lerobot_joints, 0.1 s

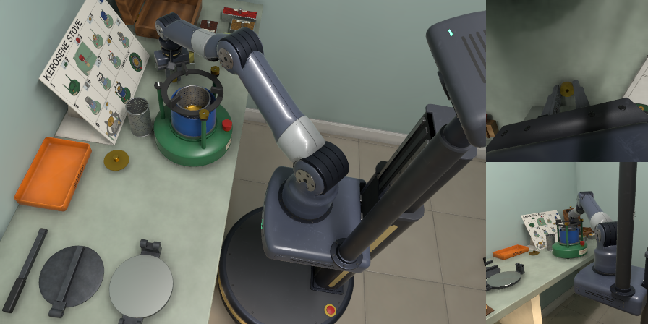R joints 40 70 36 0 73 20, 557 -416 16, 0 0 -100, 87 50 0, 26. Torso joints 458. Base. Camera 266 554 1035, 0 -54 -84, -99 -13 9
{"j1.pos": 40.0, "j2.pos": 70.2, "j3.pos": 36.4, "j4.pos": 0.1, "j5.pos": 73.1, "j6.pos": 20.0, "grip.pos": 23, "t1.pos": 458.3, "forward.pos": 0.0, "left.pos": 0.0, "turn_left.pos": 0.0}

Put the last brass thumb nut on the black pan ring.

{"j1.pos": 39.9, "j2.pos": 69.7, "j3.pos": 36.1, "j4.pos": 0.1, "j5.pos": 74.0, "j6.pos": 17.1, "grip.pos": 20, "t1.pos": 458.4, "forward.pos": 0.0, "left.pos": 0.0, "turn_left.pos": 0.0}
